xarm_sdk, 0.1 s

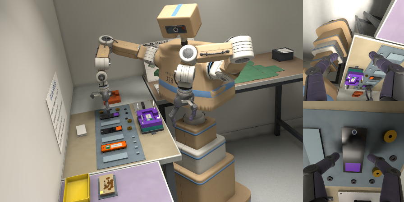R 351 -367 28, 0 0 -100, -50 -87 0, 62, tips 0 -39 146, 0 39 146. L 371 295 182, -6 -24 -97, 97 -23 0, 68, tips 0 43 146, 0 -42 147. Base. Camera 1211 1198 810, -56 -73 -39, -76 64 -12
right.set_servo_cartesian([351.3, -366.6, 28.5, -179.9, 0.1, -30.0])
right.set_gripper_position(416)
right.move_thumb(0.0, -39.3, 145.9)
right.move_index(0.0, 39.0, 146.2)
left.set_servo_cartesian([371.5, 294.7, 182.0, 179.9, 14.5, 76.6])
left.set_gripper_position(459)
left.move_thumb(0.0, 42.6, 146.2)
left.move_index(0.0, -42.0, 146.7)
base.move(0.0, 0.0, 0.0)

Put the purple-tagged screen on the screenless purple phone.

right.set_servo_cartesian([352.5, -366.8, 17.7, -179.9, 0.0, -30.0])
right.set_gripper_position(420)
right.move_thumb(0.0, -40.2, 145.9)
right.move_index(0.0, 39.4, 146.2)
left.set_servo_cartesian([371.7, 294.7, 181.9, 180.0, 14.5, 76.6])
left.set_gripper_position(460)
left.move_thumb(0.0, 43.4, 146.3)
left.move_index(0.0, -42.8, 146.8)
